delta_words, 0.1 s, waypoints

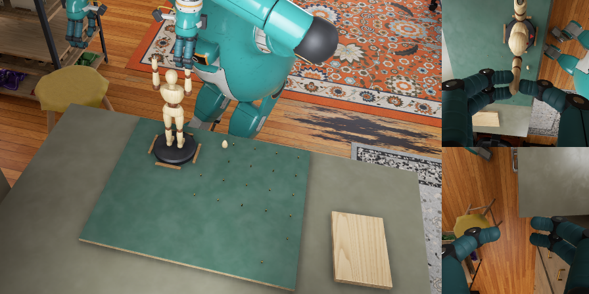R -358 734 1044, 0 100 -1, -21 -1 -98, 35, tips 0 -27 129, 12 26 131, -12 25 131. L -49 639 837, -3 100 -6, 20 6 98, 5, tips 0 12 129, 12 -10 130, -12 -10 130. Base. Camera 990, 4 75 66, 100 -5 0

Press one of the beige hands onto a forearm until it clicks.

R down 1 close 1t500501499i500499500m500500500 L left 1 down 7 tipaway 0 close 5t500487492i500513492m500512492 B500500500
